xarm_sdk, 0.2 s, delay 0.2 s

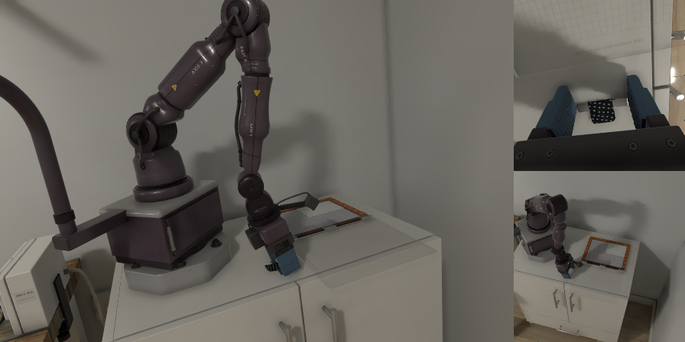R 244 46 17, 19 18 -97, 69 -72 0, 62. Camera 511 -525 358, -45 86 -22, 89 43 -14
arm.set_servo_cartesian([243.7, 45.7, 16.5, -180.0, -15.1, 44.0])
arm.set_gripper_position(559)

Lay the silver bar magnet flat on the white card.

arm.set_servo_cartesian([243.4, 56.0, 35.5, -180.1, -15.2, 44.0])
arm.set_gripper_position(483)
